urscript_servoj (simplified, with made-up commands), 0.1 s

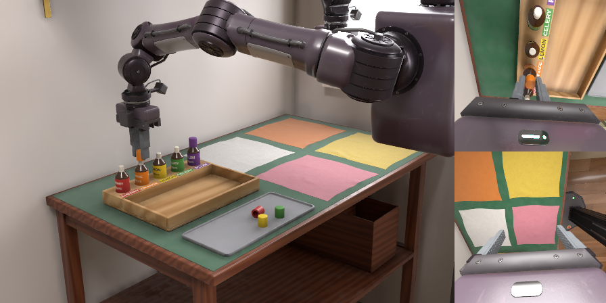R joints 150 42 -132 118 -74 38 -115, 420 -211 262, 0 0 -100, -100 -1 0, 110. L joints 104 18 -133 43 -72 37 26, 655 283 117, 0 -1 -100, -100 -1 0, 21. Torso joints 683. Base. Camera -446 1172 598, 64 -70 -33, -74 -67 -3
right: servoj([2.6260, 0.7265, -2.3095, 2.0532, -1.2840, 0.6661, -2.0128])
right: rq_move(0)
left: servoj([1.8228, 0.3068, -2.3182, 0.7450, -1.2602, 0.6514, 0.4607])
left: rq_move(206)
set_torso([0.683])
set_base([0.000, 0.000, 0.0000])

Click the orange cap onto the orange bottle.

right: servoj([2.6254, 0.7258, -2.3094, 2.0523, -1.2838, 0.6662, -2.0129])
left: servoj([1.8141, 0.3084, -2.3161, 0.7433, -1.2534, 0.6462, 0.4628])
left: rq_move(228)
set_base([0.000, 0.000, 0.0001])
